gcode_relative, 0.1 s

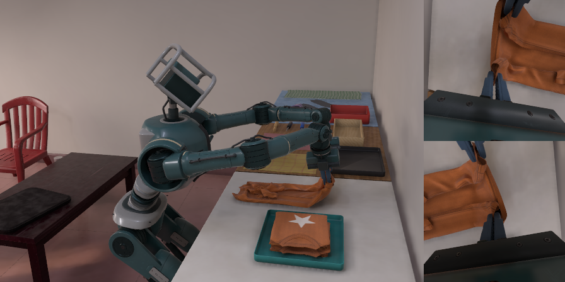R 585 24 101, 19 23 -95, 98 -10 17, 3. L 594 152 98, 15 -22 -96, -98 5 -17, 7. Base. Camera 486 -1608 781, -18 93 -31, 98 18 -3

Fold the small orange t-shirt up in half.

T1 G91 G1 X-5.9 Y0.0 Z5.0 A-0.2 B-0.4 C0.0 S0.0
T2 G91 G1 X-5.9 Y0.3 Z5.5 A-0.3 B-0.6 C0.0 S7.4
